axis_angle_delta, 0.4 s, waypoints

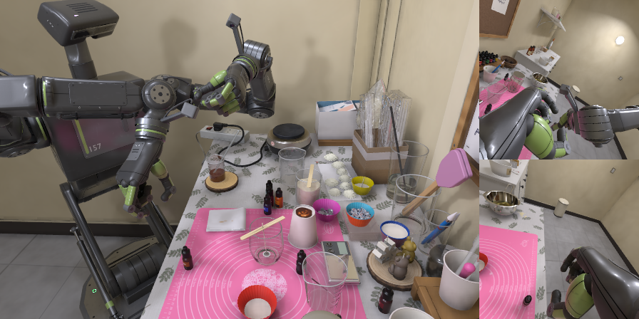R 494 -44 165, 22 6 -97, 31 -95 1, 21, tips 16 22 106, 17 73 108, 7 44 74, -10 40 66, -22 39 59. L 434 112 329, -24 -91 -34, -97 26 0, 17, tips 17 -25 107, 17 -69 108, 6 -44 74, -10 -40 66, -21 -39 59. Camera 1001 -206 550, -70 52 -49, 62 78 -7

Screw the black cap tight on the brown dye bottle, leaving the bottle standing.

done
